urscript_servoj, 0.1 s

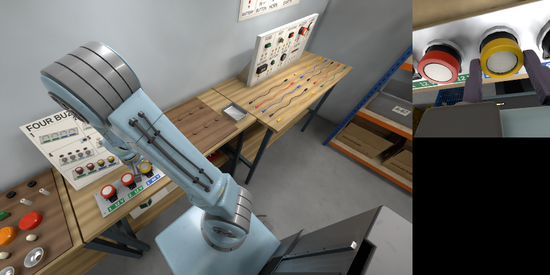R joints -33 31 -16 127 13 28 -7, 435 135 854, 0 0 -100, 1 -100 0, 47. Torso joints 484. Base. Camera -2 135 1466, 49 -41 -77, -65 -76 0
servoj([-0.5725, 0.5364, -0.2831, 2.2150, 0.2192, 0.4949, -0.1214])
rq_move(88)
set_torso([0.484])
set_base([0.000, 0.000, 0.0000])

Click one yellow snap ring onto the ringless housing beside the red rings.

servoj([-0.5720, 0.5367, -0.2824, 2.2151, 0.2201, 0.4943, -0.1213])
rq_move(128)
set_base([0.000, 0.000, -0.0001])
